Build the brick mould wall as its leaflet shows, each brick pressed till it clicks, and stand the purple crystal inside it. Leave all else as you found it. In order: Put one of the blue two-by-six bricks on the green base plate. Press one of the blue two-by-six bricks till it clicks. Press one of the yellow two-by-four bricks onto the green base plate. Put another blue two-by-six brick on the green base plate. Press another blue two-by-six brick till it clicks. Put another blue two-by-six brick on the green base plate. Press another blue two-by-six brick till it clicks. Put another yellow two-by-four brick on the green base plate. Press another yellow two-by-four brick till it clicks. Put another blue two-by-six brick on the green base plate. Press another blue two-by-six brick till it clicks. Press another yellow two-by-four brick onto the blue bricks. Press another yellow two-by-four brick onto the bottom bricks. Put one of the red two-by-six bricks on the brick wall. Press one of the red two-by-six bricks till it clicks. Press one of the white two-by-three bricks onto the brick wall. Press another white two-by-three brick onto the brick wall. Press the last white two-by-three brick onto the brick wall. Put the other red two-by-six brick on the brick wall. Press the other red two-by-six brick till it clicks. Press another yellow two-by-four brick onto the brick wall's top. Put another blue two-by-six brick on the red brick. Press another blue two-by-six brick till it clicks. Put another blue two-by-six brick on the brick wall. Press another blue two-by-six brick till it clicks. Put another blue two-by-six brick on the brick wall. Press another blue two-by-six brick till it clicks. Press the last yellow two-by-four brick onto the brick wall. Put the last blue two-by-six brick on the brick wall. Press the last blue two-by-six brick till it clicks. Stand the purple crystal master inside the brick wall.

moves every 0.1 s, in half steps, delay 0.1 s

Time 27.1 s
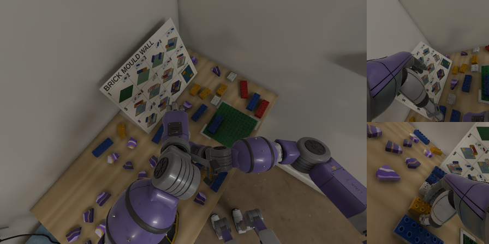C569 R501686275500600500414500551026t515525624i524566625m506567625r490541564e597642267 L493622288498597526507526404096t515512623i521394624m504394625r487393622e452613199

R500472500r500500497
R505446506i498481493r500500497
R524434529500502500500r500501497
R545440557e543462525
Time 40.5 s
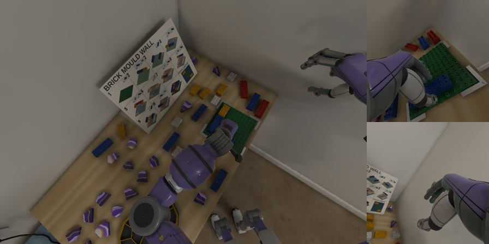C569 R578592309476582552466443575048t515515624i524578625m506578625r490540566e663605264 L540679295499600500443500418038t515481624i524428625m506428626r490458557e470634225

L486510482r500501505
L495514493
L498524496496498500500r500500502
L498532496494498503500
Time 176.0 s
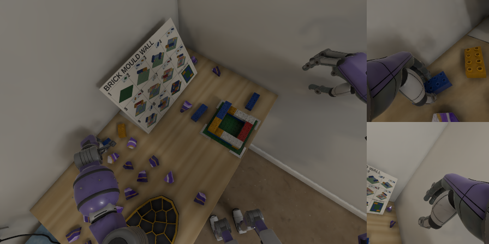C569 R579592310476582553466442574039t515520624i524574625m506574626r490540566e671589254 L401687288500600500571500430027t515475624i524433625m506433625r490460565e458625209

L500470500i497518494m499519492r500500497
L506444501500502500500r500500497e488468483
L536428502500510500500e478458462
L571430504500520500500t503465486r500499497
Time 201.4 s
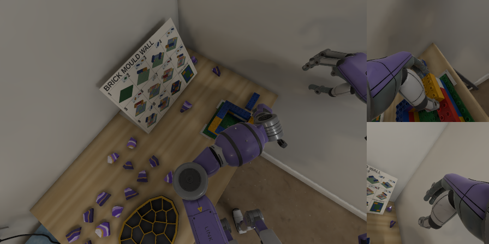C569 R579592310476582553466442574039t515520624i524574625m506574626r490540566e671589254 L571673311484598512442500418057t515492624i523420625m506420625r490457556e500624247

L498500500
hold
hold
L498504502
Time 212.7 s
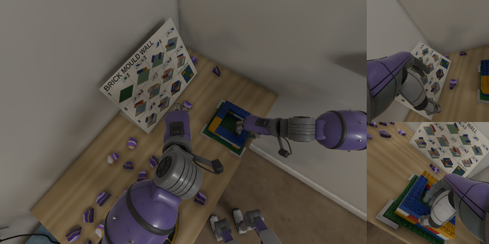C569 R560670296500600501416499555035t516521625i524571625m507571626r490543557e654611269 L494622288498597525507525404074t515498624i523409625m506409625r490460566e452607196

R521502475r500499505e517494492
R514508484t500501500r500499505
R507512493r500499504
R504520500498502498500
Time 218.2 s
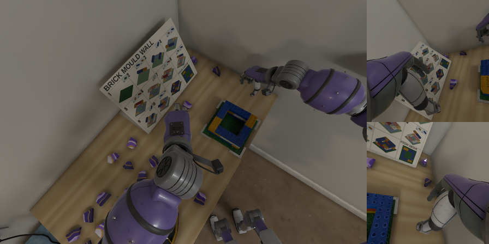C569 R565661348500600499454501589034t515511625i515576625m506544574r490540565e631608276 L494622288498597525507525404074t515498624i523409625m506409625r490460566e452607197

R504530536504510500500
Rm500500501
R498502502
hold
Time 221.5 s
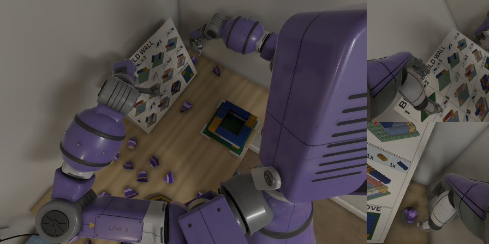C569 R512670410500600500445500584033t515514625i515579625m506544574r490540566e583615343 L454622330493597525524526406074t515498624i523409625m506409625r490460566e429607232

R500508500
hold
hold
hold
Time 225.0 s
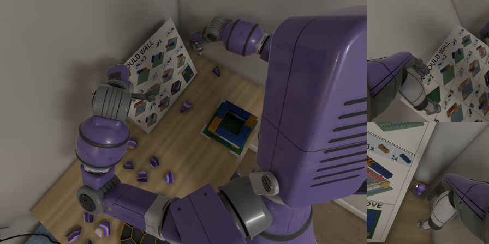C569 R512673409500600500446500584033t515514625i515579625m506544574r490540566e584616343 L449622325492597525528526408074t515498624i523409625m506409625r490460566e433632241

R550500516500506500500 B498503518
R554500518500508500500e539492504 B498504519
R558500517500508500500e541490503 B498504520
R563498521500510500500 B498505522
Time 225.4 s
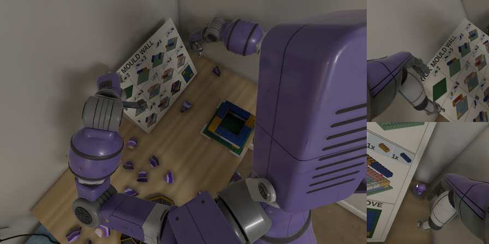C569 R512673409500600501446500584033t515514625i515579625m506544574r490540566e585615344 L443622317491597524533526409074t515498624i523409625m506409625r490460566e432632231

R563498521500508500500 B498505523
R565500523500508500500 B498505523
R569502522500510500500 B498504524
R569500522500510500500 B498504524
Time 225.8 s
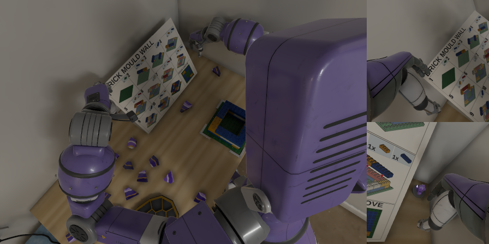C569 R512673409500600501445499584033t515514625i515579625m506544574r490540566e586615345 L435622307489597523539526412074t515498624i523409625m506409625r490460566e430632221

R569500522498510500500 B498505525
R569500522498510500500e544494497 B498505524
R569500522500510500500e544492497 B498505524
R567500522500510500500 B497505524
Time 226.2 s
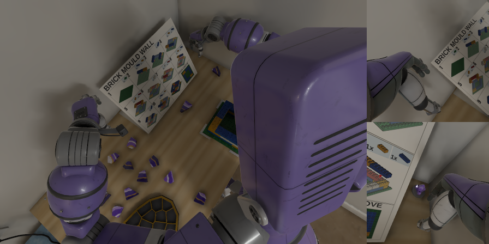C569 R512673409500600500445500584033t515514625i515579625m506544574r490540566e585614345 L429622297488597523545526415074t515498624i523409625m506409625r490460566e430632212

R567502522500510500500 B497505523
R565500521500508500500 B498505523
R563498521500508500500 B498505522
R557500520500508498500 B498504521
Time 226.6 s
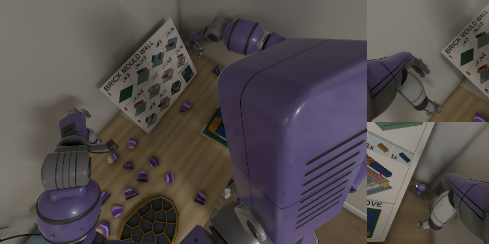C569 R512673409499600500445499584033t515514625i515579625m506544574r490540566e585614344 L423622285486597522552526418074t515498624i523409625m506409625r490460566e430632199

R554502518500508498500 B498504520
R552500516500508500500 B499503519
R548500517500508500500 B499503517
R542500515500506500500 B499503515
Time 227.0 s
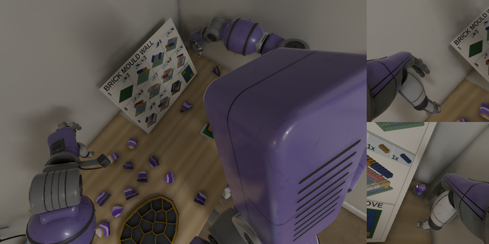C569 R512673409500600500445500584033t515514625i515579625m506544574r490540566e584614343 L419622276485597521556526421074t515498624i523409625m506409625r490460566e431632192

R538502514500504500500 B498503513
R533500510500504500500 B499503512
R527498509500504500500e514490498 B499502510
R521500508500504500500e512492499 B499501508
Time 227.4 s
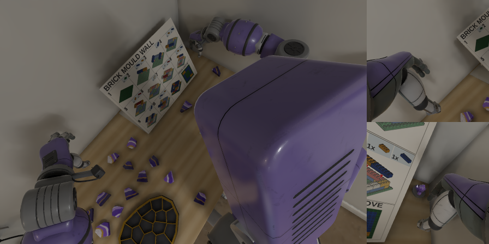C569 R512673409500600500445500584033t515514625i515579625m506544574r490540566e583615343 L417622270484597520559526424074t515498624i523409625m506409625r490460566e431632186

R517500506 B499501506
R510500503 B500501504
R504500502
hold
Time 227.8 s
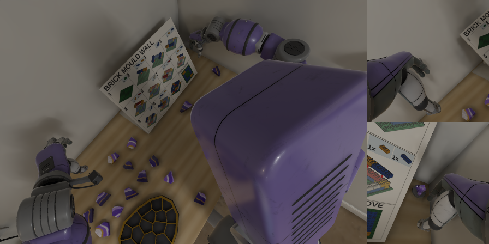C569 R511673409500600500445500583033t515514625i515579625m506544574r490540566e583614342 L415622266484597520561526425074t515498624i523409625m506409625r490460566e432632183

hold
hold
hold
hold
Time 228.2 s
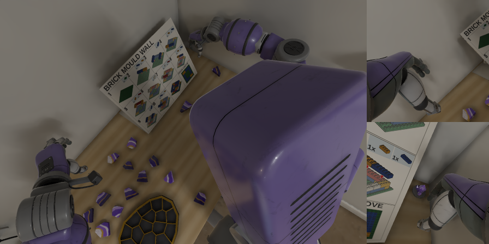C569 R512673409500600500445500583033t515514625i515579625m506544574r490540566e583614342 L415622267484597520561526425074t515498624i523409625m506409625r490460566e432632183

R494500505504494498500
R487500510507486495500
R479502512511478493500
R476502515515474490500
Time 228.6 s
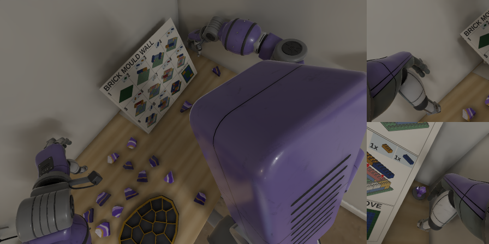C569 R510673411502600504439498579033t515514625i515579625m506544574r490540566e582614343 L415622267484597520561526425074t515498624i523409625m506409625r490460566e432632183

R476502517517472490500
R474502519517470492500
R474504519519470494500
R474502519519470494500
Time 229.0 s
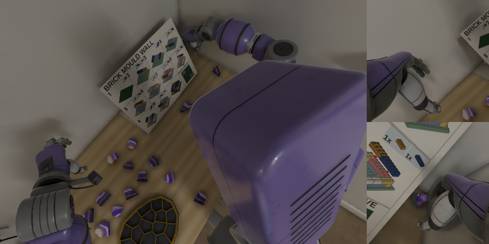C569 R505673415507598517424494564033t515514625i515579625m506544574r490540566e576615343 L415622267484597520561526425074t515498624i523409625m506409625r490460566e432632183

R476502517519472494500
R478502517518472496500
R480502516518472498500
R480504516518474498500
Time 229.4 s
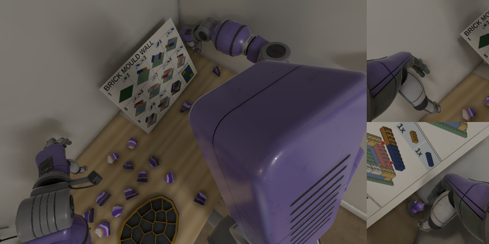C569 R499674420505594533410489543033t515514625i515579625m506544574r490540566e571618343 L415622267484597520561526425074t515498624i523409625m506409625r490460566e432632183

R482504516516478498500
R483504512512480499500
R489500509510486499500
R493500507508490501500
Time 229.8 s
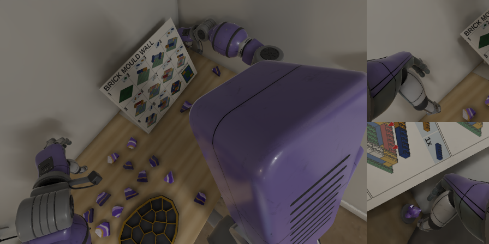C569 R495674423500591542405487529033t515514625i515579625m506544574r490540566e567621343 L415622267484597520561526425074t515498624i523409625m506409625r490460566e432632183

R496500504504494502500
hold
hold
R500516500t500503500i500497500
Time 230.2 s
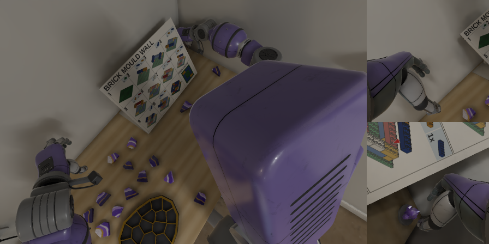C569 R495674424498590544404486526033t515514625i515579625m506544574r490540566e566622343 L415622267484597520561526425074t515498624i523409625m506409625r490460566e432632183

R500532500t500505500i500495500
R500540500t500505500i500495500
R500540500t500505500i500495500
R500530500500500498500t500505500i500495500
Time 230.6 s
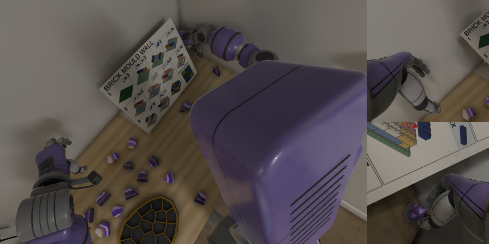C569 R495681424498590544404486526025t515519625i515574625m506544574r490540566e565626342 L415622267484597520561526425074t515498624i523409625m506409625r490460566e432632183

R500514500t500504500i500495500
Rt500505500i500495500
R500502500t500500499i500495500
Rt500499500i500495500
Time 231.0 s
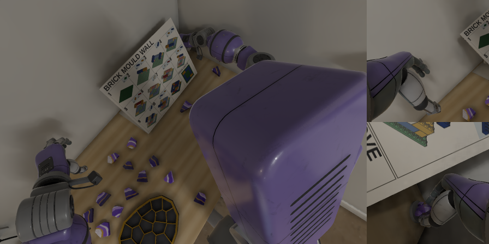C569 R495683423499590544404487526018t515523625i515569625m506544574r490540566e564626342 L415622267484597520561526425074t515498624i523409625m506409625r490460566e432632183

Ri500495500
Ri500495500
Ri500495500
hold
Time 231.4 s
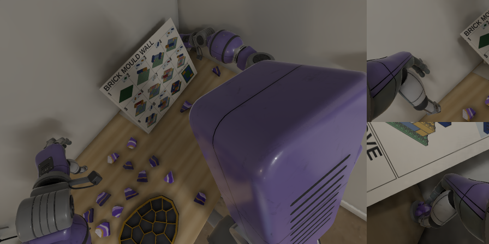C569 R495683424499590544404487526017t515522625i515563626m506544574r490540566e563627342 L415622267484597520561526425074t515498624i523409625m506409625r490460566e432632183

Rt501507499i501495499r500500499
Rt501514497i502489496m500500497r500500497
Rt501517496i502486495
Rt500509498i501493498m500500497r500500497
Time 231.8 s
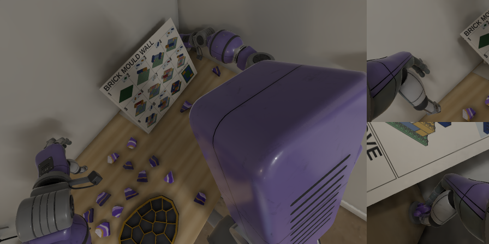C569 R495684424499590544404487526009t515527624i516558625m506544573r490541564e563627342 L415622267484597520561526425074t515498624i523409625m506409625r490460566e432632183

Rm500500497r500500497
Ri501493498m500500497r500500497
Rt501510498i501491497m500500497r500500497
Rm500500497r500500497
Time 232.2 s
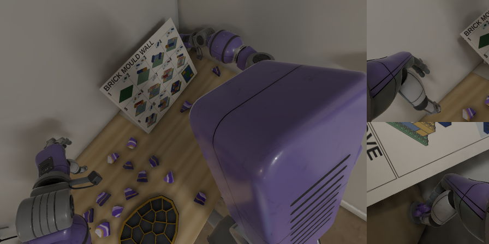C569 R495684424499590544404487526009t515527624i516559625m506544569r490541561e563627342 L415622267484597520561526425074t515498624i523409625m506409625r490460566e432632183

Rt501511498i502490497m500500497
Rm500500497r500501498
Rm500500497r500501498
R500496500t501511497i501489496m500500497
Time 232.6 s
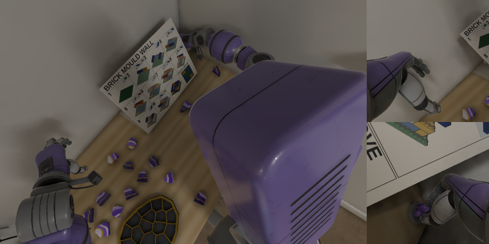C569 R495683424499590544404487526009t515527624i516559625m506544565r490541558e563627342 L415622267484597520561526425074t515498624i523409625m506409625r490460566e432632183

R502480498t501512497i501488496m500501498r500501499
R506462495e523472505
R517452486r499501499e545462507
R529448474t501514496i502487495e569460504
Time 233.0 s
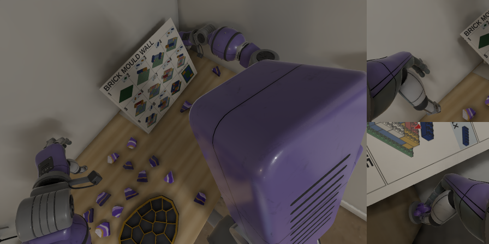C569 R496678423499590544404487526009t515528624i516558625m506545563r490542556e566624342 L415622267484597520561526425074t515498624i523409625m506409625r490460566e432632183

R540454465t501515496i502485495e579466501
R544462461t502516495i503484494e580472493
R545466457500504500500
R543468457498508500500
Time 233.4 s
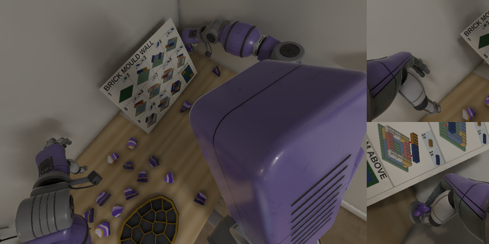C569 R504669416499590545404486526009t515528624i516558625m506545563r489543556e581616343 L415622267484597520561526425074t515498624i523409625m506409625r490460566e432632183

R543470453498512500500
R538470447500514500500
R528472430500516500500
R518472411498514500500
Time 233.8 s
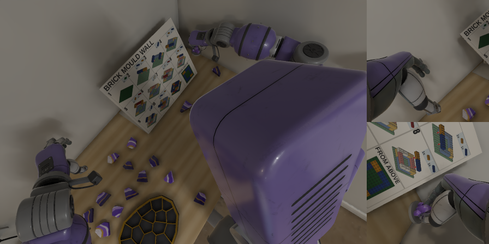C569 R513663405503589545407486535009t516528624i516558625m506545563r489543556e596613339 L415622267484597520561526425074t515498624i523409625m506409625r490460566e432632183

R500476397498510500500
R483484391
R465492389
R451496393
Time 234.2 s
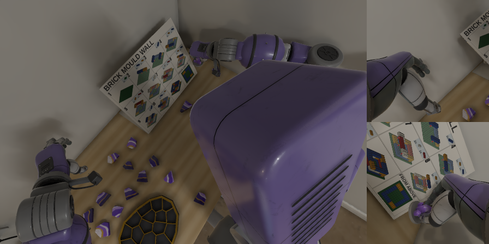C569 R512658383505590544410486540009t516528624i516558625m506545563r489543556e604613336 L415622267484597520561526425074t515498624i523409625m506409625r490460566e432632183

R442500398500494498500e458496519
R436500401500490498500
R432498401498486500500
R433500405498480500500
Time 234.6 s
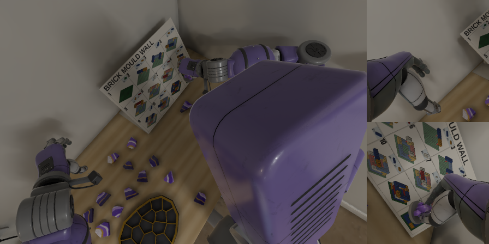C569 R499658361504590544408486536009t516528624i516558625m506545563r489543556e597612339 L415622267484597520561526425074t515498624i523409625m506409625r490460566e432632183

R431500407500474500500e431498516
R429502406500470500500
R431500409500468500500
R434500413498466500500
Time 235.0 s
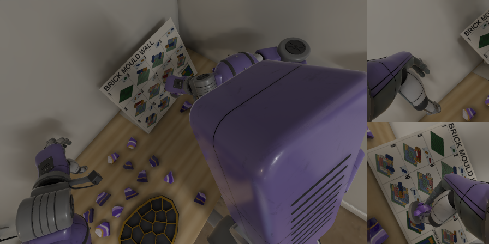C569 R484658341495590544403486518009t516528624i516558625m506545563r489543556e582613343 L415622267484597520561526425074t515498624i523409625m506409625r490460566e432632183

R441498424498468500500e440500503
R453500443500474500500e452492502
R472500467500484500500e470496499
R493500489
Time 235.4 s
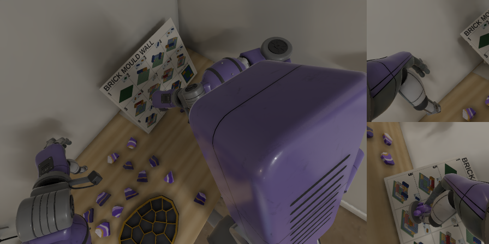C569 R472658326486590542401487496009t516528624i516558625m506545563r489543556e568613344 L415622267484597520561526425074t515498624i523409625m506409625r490460566e432632183

hold
hold
hold
hold
B499501497
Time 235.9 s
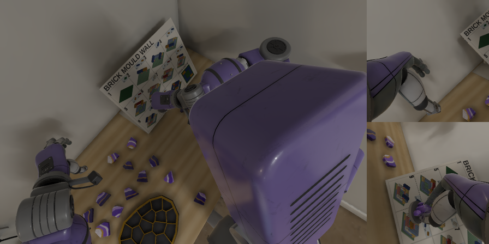C569 R472658326486590542401486496009t516528624i516558625m506545563r489543556e569613344 L415622267484597520561526425074t515498624i523409625m506409625r490460566e432632183

B495503487
B489506474
B483510460
R502496496 B479514448
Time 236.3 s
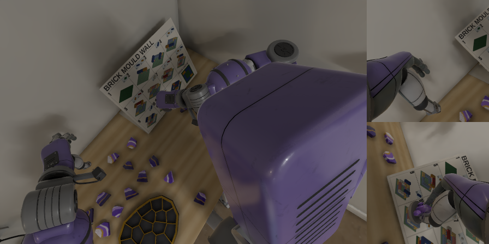C569 R481658327489590542401486503009t516528624i516558625m506545563r489543556e579613338 L420622272485597521555526421074t515498624i523409625m506409625r490460566e431632187

B475517437
B472519430
B470520426
B469520424
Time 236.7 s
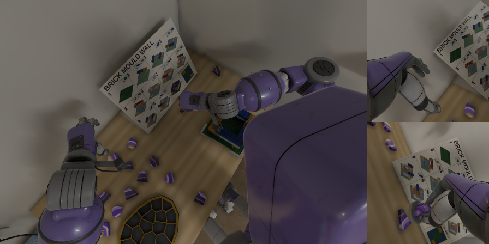C569 R503658325496590544403486520009t516528624i516558625m506545563r489543556e598613323 L434622282489597523541526412074t515498624i523409625m506409625r490460566e430632195

B470520426
B472519431
B475517436
B478514444
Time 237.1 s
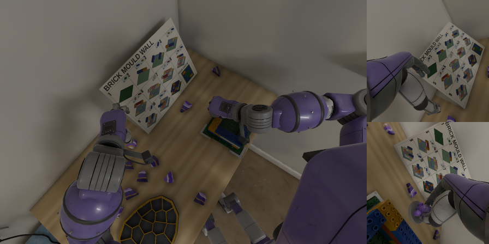C569 R534658317507590544411486543009t516528624i516558625m506545563r489543556e628613288 L456622291495597525519526405074t515498624i523409625m506409625r490460566e432632210

B483511456
B488508469
B493504482
hold
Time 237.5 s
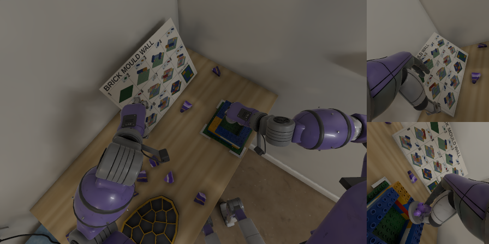C569 R546658312511590543415486551009t516528624i516558625m506545563r489543556e637613274 L466622294497597526509526404074t515498624i523409625m506409625r490460566e434632215

hold
hold
hold
hold
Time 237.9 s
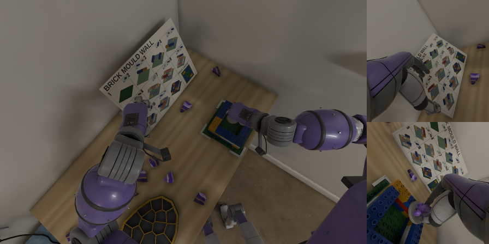C569 R546658312511590542415486551009t516528624i516558625m506545563r489543556e637613274 L466622294497597526509526404074t515498624i523409625m506409625r490460566e434632215

hold
hold
R505494493500472500500
R511490487500442498500
R517496486500430500500
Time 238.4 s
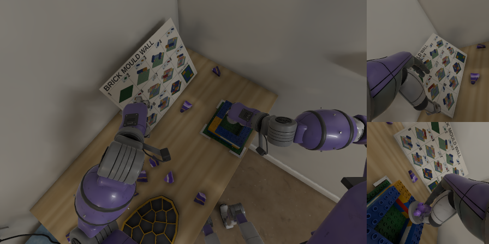C569 R547657311506590544409487540009t516528624i516558625m506545563r489543556e642612270 L466622294497597526509526404074t515498624i523409625m506409625r490460566e434632215

R515508488498430502500e539480467
R513532490498436502500e524488479
R509556495500444502500e507508493
R506578497500466502500e498524502
